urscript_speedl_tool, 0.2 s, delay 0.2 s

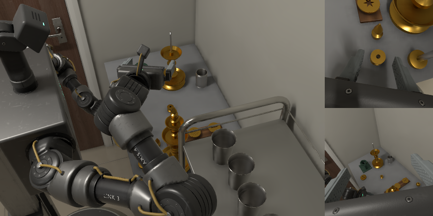R -65 679 782, 20 35 92, 98 -5 -20, 110. L -165 1289 1003, 66 74 -10, -15 0 -99, 52. Base. Camera 2112, -4 74 67, 100 5 0

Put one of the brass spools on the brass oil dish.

speedl(in_tool([0.000, 0.000, 0.000, 0.00, 0.00, 0.00]), a=5) # right
rq_move(0) # right
speedl(in_tool([0.000, 0.000, 0.000, 0.00, 0.00, 0.00]), a=5) # left
rq_move(134) # left
set_base([0.000, 0.000, 0.00])
